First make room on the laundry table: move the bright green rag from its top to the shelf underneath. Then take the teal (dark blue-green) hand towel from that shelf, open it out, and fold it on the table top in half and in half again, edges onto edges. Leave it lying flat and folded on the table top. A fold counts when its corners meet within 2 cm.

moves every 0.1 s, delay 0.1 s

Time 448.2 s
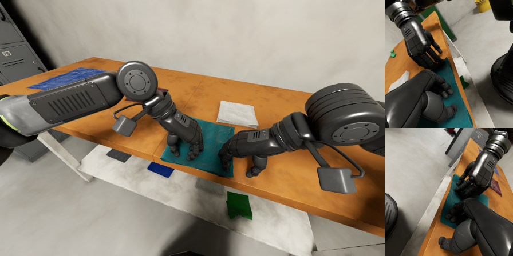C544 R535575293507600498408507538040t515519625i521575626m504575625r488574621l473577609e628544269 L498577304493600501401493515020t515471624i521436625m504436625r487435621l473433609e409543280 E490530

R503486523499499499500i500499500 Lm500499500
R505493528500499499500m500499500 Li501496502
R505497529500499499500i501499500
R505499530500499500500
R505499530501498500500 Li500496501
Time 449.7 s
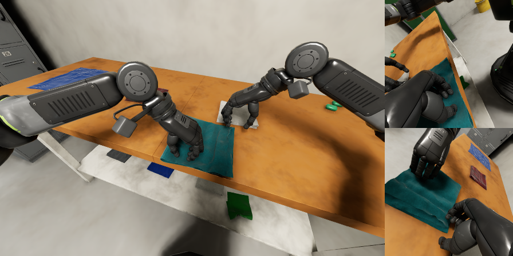C544 R542570330508600496406509534040t515519625i521575626m504574625r488574621l473577609e619544281 L498577304493600501401492515020t515471624i521436625m504436625r487435621l473433609e409543280 E490530

Lm500500501
hold
R498501499 Li501496502
R496505499501499500500
R494509499
R494510499
R497509498
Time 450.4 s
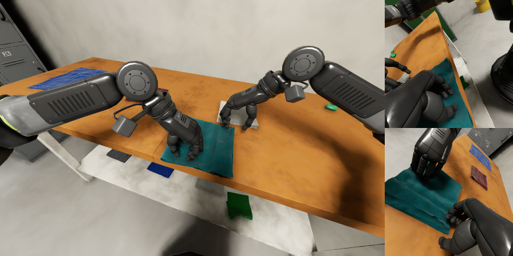C544 R541572331508600497406508533040t515519625i521575626m504574625r488574621l473577609e618545281 L498577304493600501401493515020t515471624i521436626m504436626r487435621l473433609e409542280 E490530

R501508497
R505506496
R507504496
R506501497 Lm501499500
Li500495501
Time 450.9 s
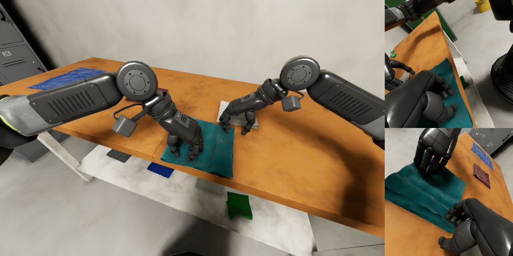C544 R542576329508600497406508533040t515519625i521575626m504574625r488574621l473577609e620546279 L499577304493600501401493515020t515471624i521436626m504436626r487435621l473433609e409542280 E490530

R500499499501500500500 Li500495500
hold
hold
Li500496501
R500501499 Lm499499500
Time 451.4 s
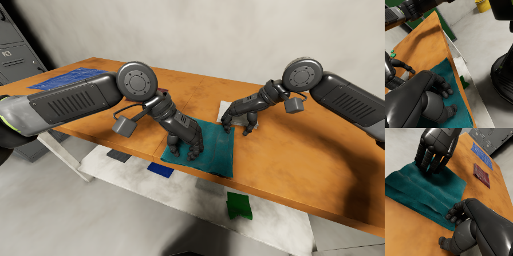C544 R543576329508600498406508534040t515519625i521575626m504574625r488574621l473577609e621547278 L498577304493600501401492515020t515471624i521435625m505436625r487435621l473433609e409543280 E490530

R500503499
R499503499
R500504499
Rm500501500
Li500497502
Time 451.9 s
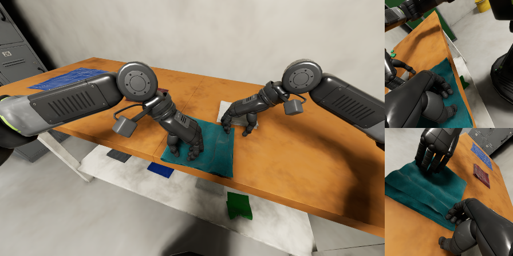C544 R543577329507600499406507534039t515519625i521574625m504574625r488574621l473577609e621547278 L498577304493600501401492515020t515471624i521435625m504435625r487435621l473433609e409543280 E490530

R500503499 Lm500500501
R500503499499500499500
hold
hold
R500504499m500502501 Li501496501
hold
R500503499
hold
Li500495500m501500500
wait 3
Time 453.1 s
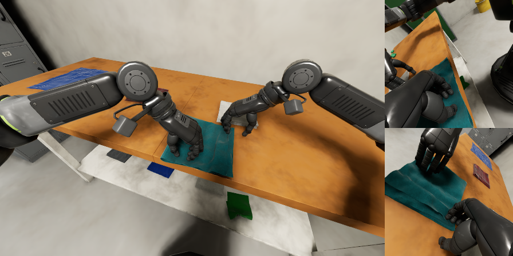C544 R543577329507600498406507534039t515519625i521574625m504574625r488574621l473577609e621547278 L499577304493600501401493515020t515471624i521435625m505436625r487435621l473433609e409543280 E490530

Rm500503501 Lm500499500
hold
Lm499499500
Ri499501500
hold
Li501496502
R500504499
Rm500503502
R500503499i500501501
Li500496501
hold
R500504499m500504501
Ri501501500
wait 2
R498489498t500506500i500494500m500495500r500496500l500495500
R496480494498501499500 Lm500500501
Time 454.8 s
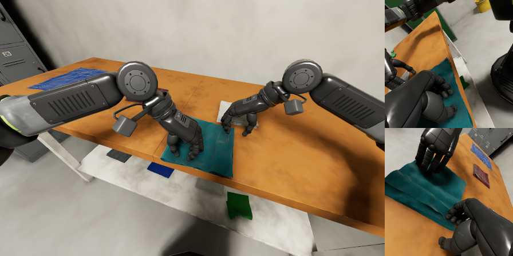C544 R543577329507600498406507534040t515520625i521575626m504575626r488574621l473577609e621547278 L498577304493600501401493515020t515471624i521436626m504435625r487435621l473433609e409543280 E490530

R490481485500501502500i500494500m500494500r500496500
R485489476501501504500t500504499i500497499m500498499r500493500l500493500
R483495472502501506500t501509498i500495499m500497499r500493500l500493500 Lm501500500
R481498471503501507500t500501500i499500500m500499500r500499500l500499500
R481500471503501507500t500498500i500501500l500503500
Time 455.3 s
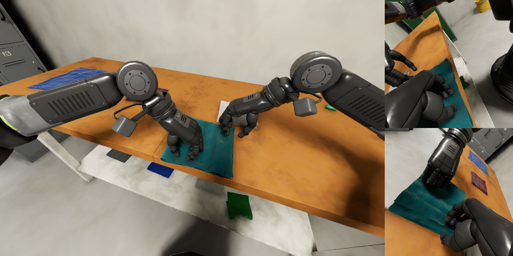C544 R537570319501600500406501535022t516530623i521566625m504568625r488565621l472566609e622546277 L499577304493600501401493515020t515471624i521436626m504436625r487435621l473433609e409542280 E490530

R481499471502501507500
R481499471502502507500
R481499471502502506500 Li501495500m499500500
R482500471502501506500e504498494
R482501472502501506500t500500501e503496495 Lm499499500
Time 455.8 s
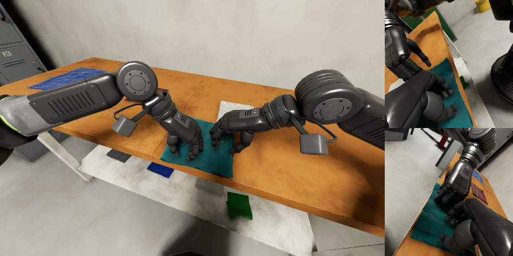C544 R526570305489599504408488538027t515526624i521568625m504568626r488568621l472570609e625547273 L498577304493600501401492515020t515471624i521436625m504436625r487435621l473433609e409543280 E490530

R485503475502501505500e502499497 Li500496501
R489505480501500503500 Lm500499500
R494503489
R498500496
Li500497502
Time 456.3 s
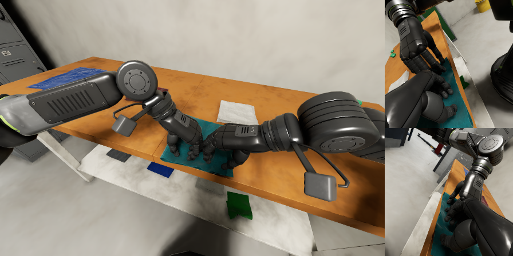C544 R521572295483598507409482538027t515526625i521568625m504568626r488568621l472570609e626546271 L498577304492600501401492515020t515471624i521435625m504436625r487435621l473433609e409542280 E490530

hold
Lm500499501
Lm500500501
R499500500
hold
R499500500
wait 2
Lm500499500
R499501499
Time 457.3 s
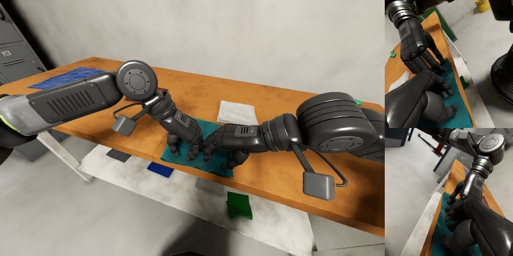C544 R521572295483598507409482538027t515526625i521568625m504568626r488568621l472570609e626546271 L499577304493600501401493515020t515471624i521436626m504436626r487435621l473433609e409542280 E490530

R498503499501500501500
R498505499
R498506499
R498506499 Li501496500m501499500
R499505499
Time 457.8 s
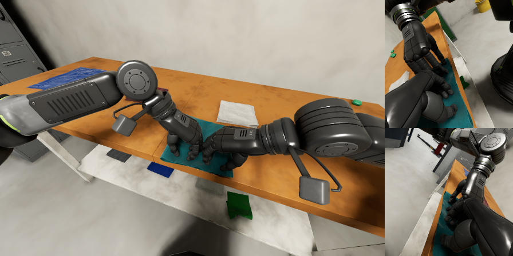C544 R520574295482598507409480538026t515526625i521568625m504568626r488568621l472570609e627547271 L498577304493600501401493515020t515471624i521436626m504436625r487435621l473433609e409542280 E490530

R500503499
R500502499500501500500m500501499
R499501499 Li500497501
R499500499500500500500t500498500
Rm499501500 Lm499499500
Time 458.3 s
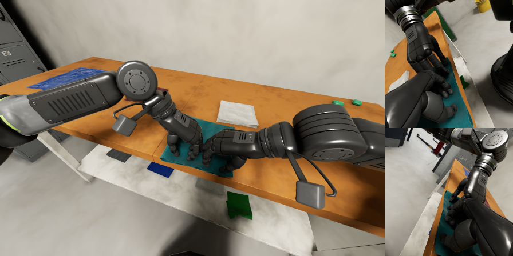C544 R520576295482598508410480538025t515527624i521568625m504567624r488568621l472570609e627548270 L498577304493600501401493515020t515471624i521435625m505436625r487435621l473433609e409542280 E490530

Li499497501
Rt500498500m499502501
R500500499
R501500499t500498500 Li500497502m500500501
R501500499
R502500499t500497500
R502500499 L499503499
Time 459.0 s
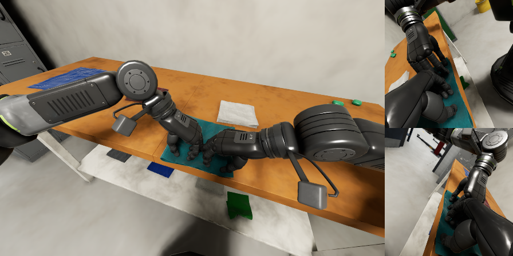C544 R521576295481598508410480538026t515527624i521568625m503569625r488568621l472570609e627548270 L499577304493600501401493515020t515471624i521436626m504436625r487435621l473433609e409542280 E490530

R502500499t500496501m501499500 Lm501499500
hold
R501500498 Li501497500
Rt500495501
R500500499
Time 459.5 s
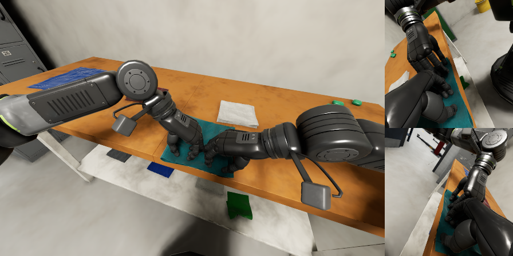C544 R522576295482598508410480538025t515528624i521568625m504568625r488568621l472570609e628548268 L499577304493600501401493515020t515471624i521436626m505435625r487435621l473433609e410542280 E490530

Rt500494501
Li500497501
R499500499499500497500t499494501 Lm499500501
R498501499497499493500t499493501
R498502500496498490500
R498503500496498488500
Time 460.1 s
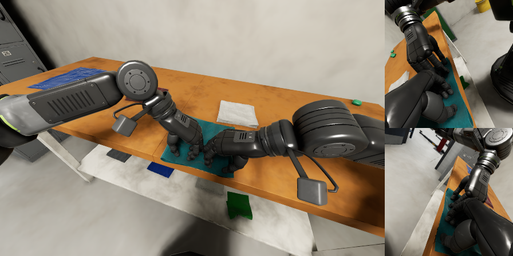C544 R522576295488599505408487538026t515527624i521568625m504568625r488568621l472570609e627547271 L499577304493600501401492515020t515471624i521436625m504436626r487435621l473433609e410542280 E490530

R498502499497499491500 Lm500499500
R499501499498500495500t499493501
hold
Rt500493501m499501500
hold
R500502500 Li500498500
R500503500t500495502i500500501
R500504500m499502501 Lm501499500
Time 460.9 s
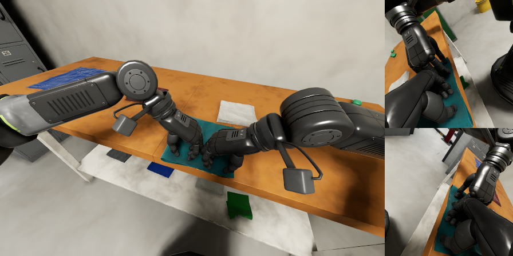C544 R522577295498600501407498536027t515525624i521568625m504567625r488568621l472570609e621545278 L499577304493600501401493515020t515471624i521435625m504436625r487435621l473433609e410542280 E490530

R500505500
Rt501494501 Li500499501
R500505500m500502500
hold
Li500499500
Rt501495500m499502500
hold
Li500500501m501498500
R500504500
Ri500501500m499503500
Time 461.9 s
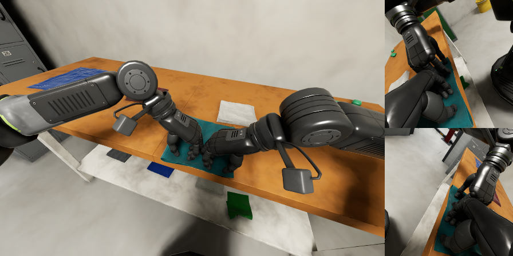C544 R522577295498600501407498536027t515525624i521568626m504567625r488568621l472570609e621545278 L499577304493600501401493514020t515471624i521435625m504436625r487435621l473433609e410543280 E490530

Li499500500
R500505500i500500499 Lm500498501
Rt502495501i500500499
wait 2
Rt501501500m500501500r500496500l500496500
Rt501507499i500498500m500499500 Li500501500m501497500
Rt501510498i500496500m500498500l500496500
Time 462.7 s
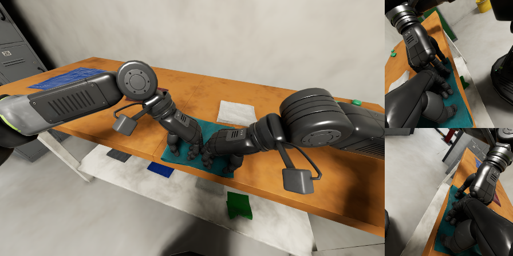C544 R522577295499600501407498536027t515526624i521568625m504568625r488566621l472568609e621545278 L499577304493600500401493514020t515471624i521435625m504436625r487435621l473433609e409543280 E490530

Rr500498500 Lm501497501
Rm500499499r500498500l500498500
Rt500501500m500499500r500497500l500498500
R500505499t500498501l500498500 Lm500498501
Rt500497501i500498500m500501501 Li500501500
Rt500497501l500499500
Rt500496501m500501500
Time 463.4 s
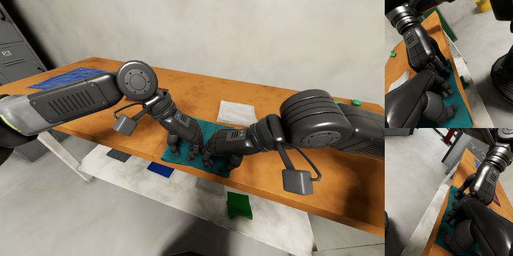C544 R522577295498600501407497537017t515533623i521567625m505564625r488561621l472563609e622545278 L499577304493600501401493515020t515471624i521435625m504436625r487435621l473433609e410543280 E490530

Rr500499500
Ri500499500
Rt500496501
hold
hold
Lm500498500
hold
Rt500496501
hold
hold
Lm500498501
Li501502500
hold
hold
hold
R500506499
hold
R501505499 Li499501499
hold
hold
hold
Li500502500
hold
hold
Li500502500m500499500
R500506499
hold
R500505499
Lm500498501
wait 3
Lm501498501
hold
hold
R500502499500500500500 Li500501500
R501504499
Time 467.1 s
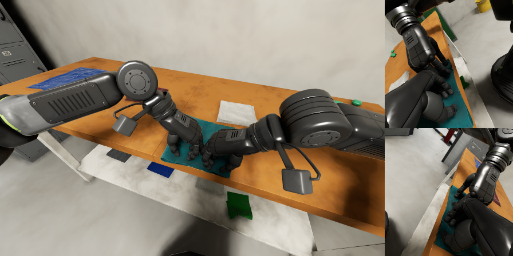C544 R521577295498600501407497537018t515532623i521567625m505564625r488560621l472563609e621545278 L499577304493600501401493515020t515471624i521436625m504436625r487435621l473433609e410543280 E490530

R501504499499500499500
hold
Lm500498500
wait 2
R500503500
R500502500
R500501499 Lm500499501
hold
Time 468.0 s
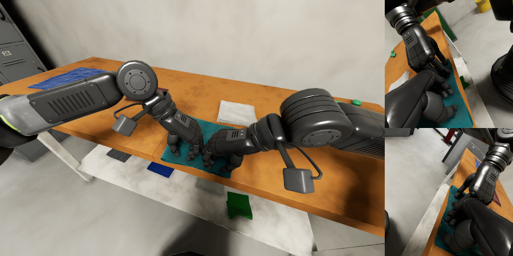C544 R522577295498600501407498536020t515531623i521568626m505564625r488560621l472563609e622545278 L499577304493600501401493515020t515471624i521436625m504435625r487435621l473433609e410542280 E490530

R500500500 Li499501500
R500499500
hold
hold
R503491499501501500500 Lm499498500
R508483498
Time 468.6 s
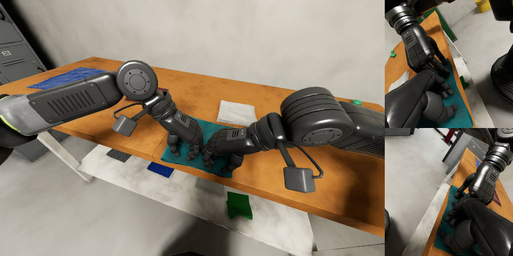C544 R522577294498600501407498536021t515530624i521568626m505565625r488560621l472563609e621545278 L499577304493600501401493515020t515471624i520436625m504436625r487435621l473433609e410542280 E490530

R513482500
R515486504t500497501i500501500m499503501r500508500l500507500 Li501500501
R518490507499499500500 Lm500499501
R519493509 Lm501499501
R520495509500499499500t500499500i500501500m500501500 Li500499500
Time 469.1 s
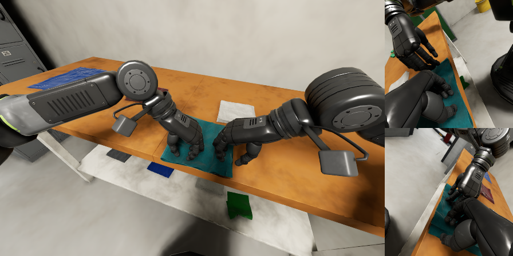C544 R530569297498600501407498537025t515527625i521567625m504568626r488567621l472569609e626544272 L499577304493600501401493515019t515471624i521437626m503435625r487435621l473433609e409542280 E490530

R520495509 Li500498500
R520495509500499499500
R519495509
R518496508500499499500 Li500498500
R515497507500499499500
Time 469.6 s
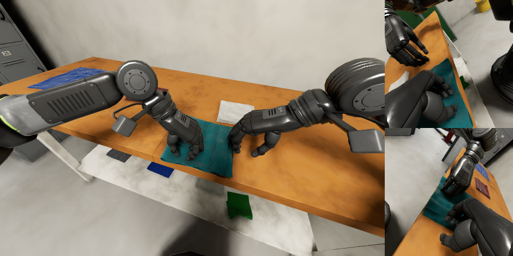C544 R541567302499600501406499535027t515526625i521568625m504568626r488568621l472570609e630546265 L499577304493600501401492515020t515471624i521437625m504435625r487435621l473433609e409542280 E490530

R509498504
Li500498501
hold
Li501497501
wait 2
R491499492500501501500t500502500m500499500r500497500l500497500 Li500497501m500500501
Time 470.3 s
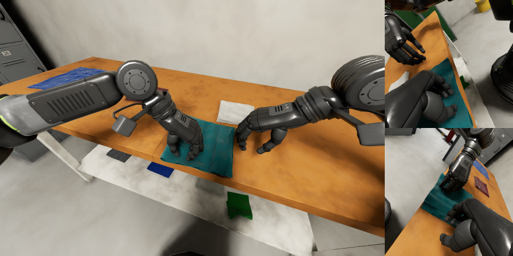C544 R545567304500600501406499534027t515526625i521568625m504568626r488568621l472570609e631547263 L498577304493600501401492515020t515471624i521436625m504435625r487435621l473433609e409542280 E490530

R483500486501502502500t501508498i500497499m500498499
R480501483501502503500t500503500i500498500m500497500r500499500
R479501482501502504500t500504499i500498500m500499500r500499500e498496502 Lm500499500
R479503482501502503500t501510497i500495499m500497499 Li500496501
R481506483501501503500t500499500i500501500m500499500
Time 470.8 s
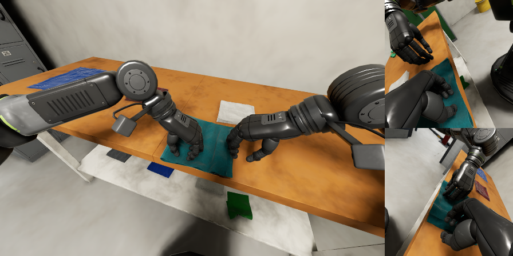C544 R536568296495600502407495538019t515531624i521566625m504566625r488566621l472567609e630546264 L498577304492600501401492515020t515471624i521436625m504436626r487435621l473433609e409542280 E490530

R486509487t500505499i500497499m500498499
R490509490500501501500t499493502i500501501m500500501
R494506494t499500500i500499500m500499500 Lm499500500
R497502498500500500500t499495502i500501501m500500501
Rt500497501
